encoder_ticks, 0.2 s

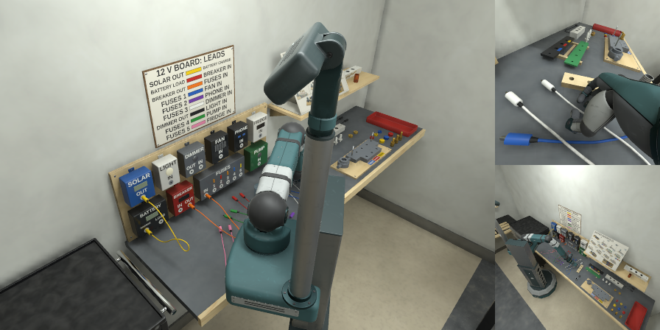R joints 93 73 78 -14 43, 61 -686 846, 40 -23 -89, -58 -81 -5, 8, tips 18 30 105, 18 63 106, 6 43 73. Torso joints 777. Base. Camera -70 752 1951, 20 -80 -57, -97 -24 0
3103,2882,2936,1893,2538,8,18,30,105,18,63,106,6,43,73,777,0,0,2048

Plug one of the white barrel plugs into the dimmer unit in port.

3104,2898,2923,1892,2531,5,18,33,104,18,59,105,6,43,72,777,0,0,2048
